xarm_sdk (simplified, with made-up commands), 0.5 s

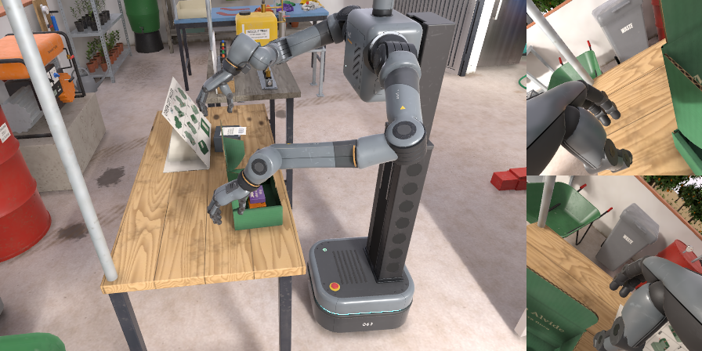R 598 82 1134, -1 1 -100, 100 9 -1, 64, tips 17 6 123, 27 87 125, 6 87 124, -16 87 121. L 568 391 944, 1 -18 -98, -100 -8 0, 47, tips 17 -15 124, 26 -78 125, 6 -79 125, -15 -78 121. Base. Camera 495 1281 1655, -3 -83 -55, -100 6 -3
right.set_servo_cartesian([597.5, 81.8, 1134.2, -179.6, -0.7, 95.1])
right.set_gripper_position(569)
right.move_thumb(16.9, 6.3, 123.2)
right.move_index(27.2, 86.9, 124.5)
right.move_middle(5.6, 87.2, 124.4)
right.move_ring(-16.2, 87.2, 121.1)
left.set_servo_cartesian([567.8, 391.2, 943.6, 180.0, -10.1, -85.3])
left.set_gripper_position(419)
left.move_thumb(17.0, -14.6, 123.8)
left.move_index(26.4, -78.0, 125.0)
left.move_middle(5.6, -78.7, 124.9)
left.move_ring(-15.4, -78.4, 121.4)
base.move(0.0, 0.0, 0.0)

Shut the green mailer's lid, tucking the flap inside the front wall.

right.set_servo_cartesian([600.9, 179.2, 1139.7, -179.9, -0.5, 95.2])
right.set_gripper_position(570)
right.move_thumb(16.9, 6.6, 123.2)
right.move_index(27.1, 87.0, 124.4)
right.move_middle(5.6, 86.9, 124.4)
right.move_ring(-15.9, 87.4, 121.1)
left.set_servo_cartesian([568.1, 390.8, 943.5, 180.0, -10.2, -85.3])
left.move_thumb(16.9, -14.9, 123.8)
left.move_index(26.4, -78.2, 124.5)
left.move_middle(5.6, -78.4, 124.0)
left.move_ring(-15.9, -78.5, 121.4)
